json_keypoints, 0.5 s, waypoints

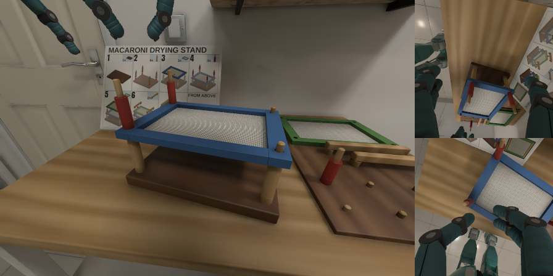R 430 134 275, 22 8 -97, 40 -91 2, 28, tips 0 -23 145, 12 22 147, -12 22 146. L 455 324 254, 2 -24 -97, 100 10 0, 126, tips 0 75 145, 12 -74 147, -12 -74 147. Base. Head 7 29. Camera 198 11 242, 87 10 -48, 12 -99 0
{"right": {"points": [403.8, 124.3, 391.3, 420.6, 155.6, 274.2, 440.0, 111.5, 275.1], "thumb": [0.0, -23.0, 145.2], "index": [11.5, 22.2, 147.1], "middle": [-11.5, 22.3, 146.2]}, "left": {"points": [452.8, 352.0, 371.1, 528.0, 330.9, 254.3, 382.6, 316.4, 254.7], "thumb": [0.0, 75.1, 145.4], "index": [11.5, -74.0, 146.6], "middle": [-11.5, -74.0, 146.6]}, "base": [0.0, 0.0, 0.000], "head": [0.117, 0.506]}

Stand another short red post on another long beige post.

{"right": {"points": [412.2, -51.2, 318.8, 435.5, -20.8, 202.5, 448.5, -67.6, 203.0], "thumb": [0.0, -23.1, 145.1], "index": [11.5, 22.3, 147.1], "middle": [-11.5, 22.4, 146.2]}, "left": {"points": [452.7, 351.6, 370.9, 528.2, 330.7, 254.3, 382.8, 316.1, 254.4]}, "base": [0.1, 0.0, 0.000], "head": [0.114, 0.504]}
